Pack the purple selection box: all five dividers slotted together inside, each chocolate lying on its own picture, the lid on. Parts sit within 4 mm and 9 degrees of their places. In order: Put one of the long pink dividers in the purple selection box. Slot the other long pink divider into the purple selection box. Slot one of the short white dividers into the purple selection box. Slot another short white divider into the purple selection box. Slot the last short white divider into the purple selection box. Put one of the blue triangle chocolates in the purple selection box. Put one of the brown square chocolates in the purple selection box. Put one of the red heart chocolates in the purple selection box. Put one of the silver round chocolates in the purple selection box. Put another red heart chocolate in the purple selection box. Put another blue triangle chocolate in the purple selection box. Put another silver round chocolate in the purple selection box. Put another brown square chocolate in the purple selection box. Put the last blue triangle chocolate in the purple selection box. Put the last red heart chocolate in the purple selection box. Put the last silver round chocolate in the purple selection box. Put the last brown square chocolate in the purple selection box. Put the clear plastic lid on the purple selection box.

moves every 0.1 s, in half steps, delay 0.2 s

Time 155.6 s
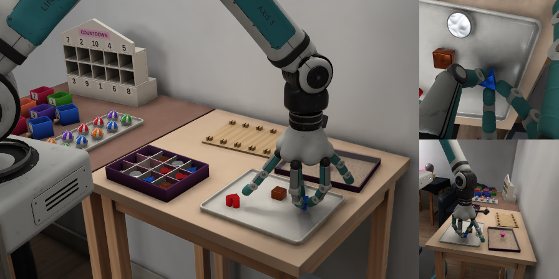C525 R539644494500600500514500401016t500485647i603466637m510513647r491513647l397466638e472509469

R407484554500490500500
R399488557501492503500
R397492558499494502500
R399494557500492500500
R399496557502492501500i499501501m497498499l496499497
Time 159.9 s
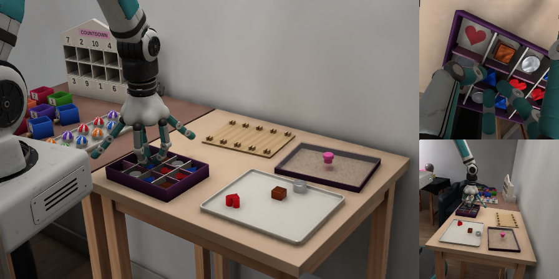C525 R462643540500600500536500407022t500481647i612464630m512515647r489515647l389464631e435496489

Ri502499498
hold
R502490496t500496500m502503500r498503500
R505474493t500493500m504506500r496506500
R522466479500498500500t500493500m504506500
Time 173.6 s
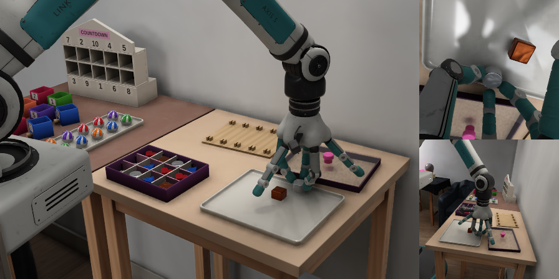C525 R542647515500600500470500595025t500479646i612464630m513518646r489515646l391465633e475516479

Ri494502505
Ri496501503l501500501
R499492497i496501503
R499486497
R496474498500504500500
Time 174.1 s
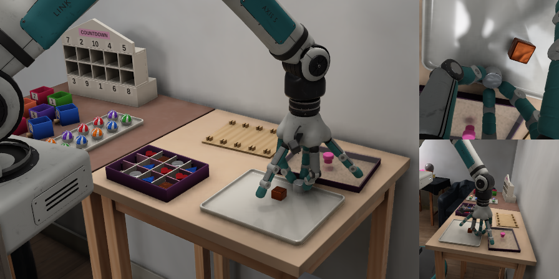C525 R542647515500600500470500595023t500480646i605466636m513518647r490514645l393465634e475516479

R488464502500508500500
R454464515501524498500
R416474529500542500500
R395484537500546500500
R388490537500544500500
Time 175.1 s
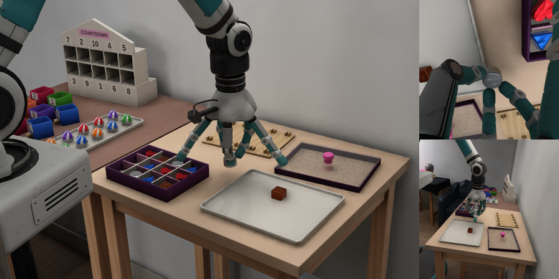C525 R504638528500600500524500597023t500480646i603466638m513518647r490514645l393465634e454501481

R388498537501538503500
R388500539501540503500
R388500537501542503500
R399502533501542503500
R414504528502538501500
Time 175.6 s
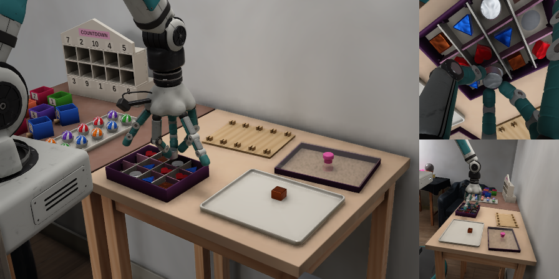C525 R472638539501600500559500581023t500480646i603466638m513518647r490514645l393465634e439496485

R439508521500532500500
R465514511499526502500
R485518504501514503500
R498518499t500502500i499501501m498495498
R502514496
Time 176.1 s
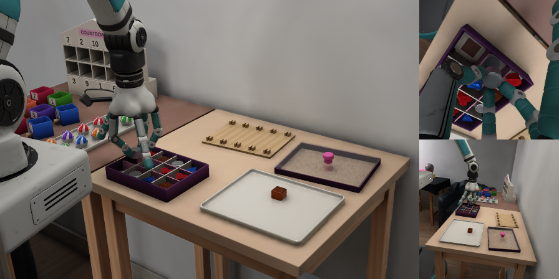C525 R455640545501600499580500560023t500480646i603466638m513518647r490514645l393465634e431495489

R501506498
R501502498
hold
hold
hold
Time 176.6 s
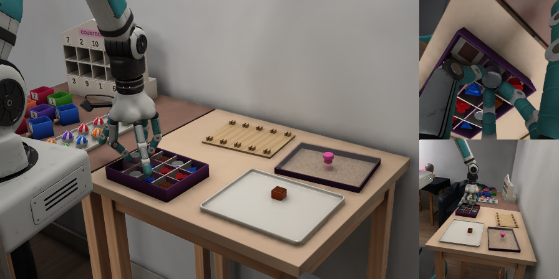C525 R454643545500600500581500559023t500479647i602467638m512517647r490514645l393465634e432497491

hold
hold
R502498496
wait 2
Rt500503498i500500499m500496498
hold
Rt500502499m500497499
Rt500501500i501500500m499499500
Rt500499500i499500501m499500500
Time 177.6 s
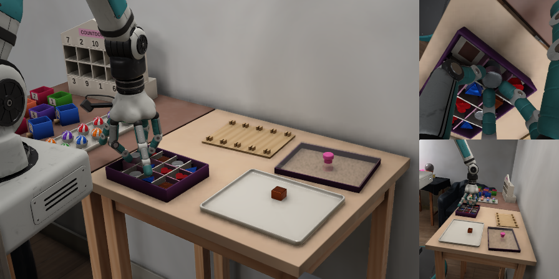C525 R455643545500600500581500559023t500479646i601468638m513517646r490514645l393465634e432497491

Rt500499500i500500501m499501500r499501500
Rt500499500m500501500
Rt500499500m501501500r499502500
Rt500498500r499502500
Ri502499498r498503501l498500499
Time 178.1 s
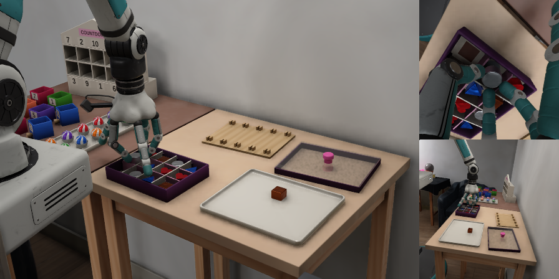C525 R455643545500600500581500559026t500478647i602467638m513518647r490514645l393465634e432497491

Rt500499500i506498495r498503501l497499497
Ri507498494l496499496
Rt500501500i508497493r499502501
Rl494498494
Rl495498495
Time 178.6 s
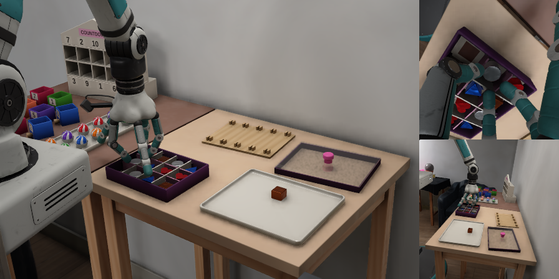C525 R455643545500600500581500559030t500476647i607466635m514519647r487517646l393465634e432497491

R502496496t500499500i502499498m501501500r499502500l495498495
R506482496t500496500m502503500r497504500
R515470491
R543470477
R574478460500502500500l498499498
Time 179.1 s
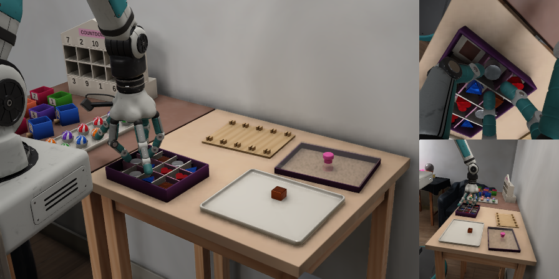C525 R455642544500600500581500559033t500475647i612463630m514520647r486520646l392465633e432496490

R593486451
R600492450
R601494448
R602496446
R602496446
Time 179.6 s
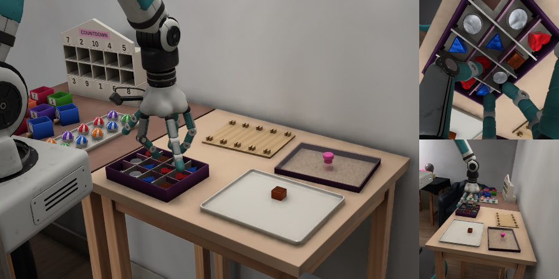C525 R475637535499600500581500558038t500473647i612463629m516522647r484522647l392465634e438494482

R601498448
R601500448
R601500448
R598502449
R596504450
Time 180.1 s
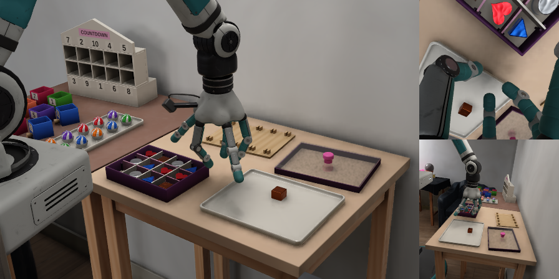C525 R503636520499600500581500558038t500473647i612463629m516522647r484522647l392465634e451497478

R584508456501502498500
R567510466
R540514478
R520516489
R509510495
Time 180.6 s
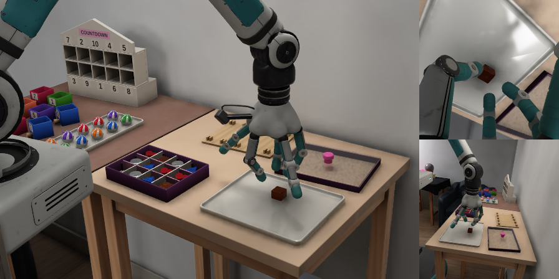C525 R528638508499600501582500558038t500473647i612463629m516522647r484522647l392465634e464504474

hold
hold
hold
hold
hold
R496498500
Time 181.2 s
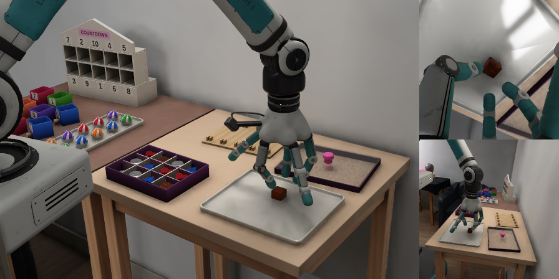C525 R531641506500600501582500558038t500473647i612463629m516522647r484522647l392465634e466506474

hold
hold
hold
R498512499
R498524499
R500524500
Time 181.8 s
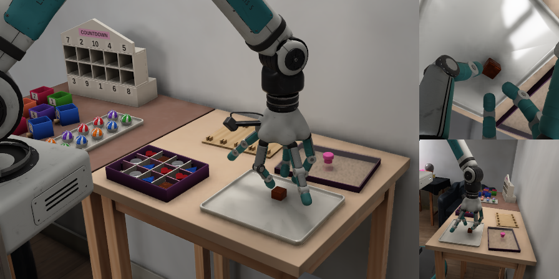C525 R530641507500600500582500558038t500473647i612463629m516522647r484522647l392465634e466506474

R500518500t500502500m498498500r501498500l495499495
R499510497t500506500m497495500r503495500
R499504497m497495500r505493500
Rt500506500m496495500r503496500
Rt500505500m496495500r503495500
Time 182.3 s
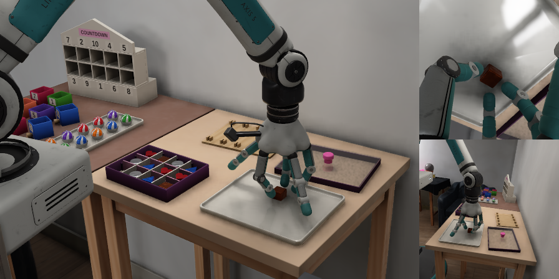C525 R530647507500600500582500558034t500475647i612463629m515520647r485521647l392465633e469509475

Rt500503499i499500501m498497499r502498499l496499496
Rt500504498i495502504m498497498r502497499l498499498
Rt500505498i494502505m497496498r502497499l500499500
Ri494502505l501500500
Ri496502504m498495498
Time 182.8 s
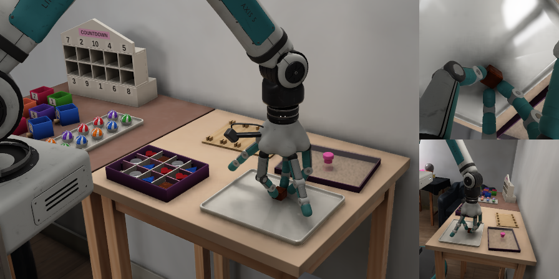C525 R530647507500600501582500558022t500481647i611464630m511516647r489515646l392465633e469509475

Ri496502504l500501500
R498498499i496501503l504502503
R498494499i499500500
R498486499
R496474498i499500500r501499499l502500502
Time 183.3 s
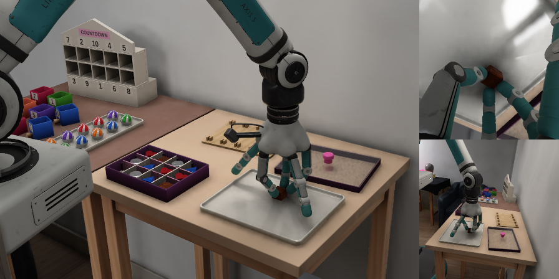C525 R530647507500600501582500558020t500482647i604467637m511516648r490513646l394466635e469509475

R488462502
R457466514
R424476526r501500499l499500499
R403484534498502499500
R395488537
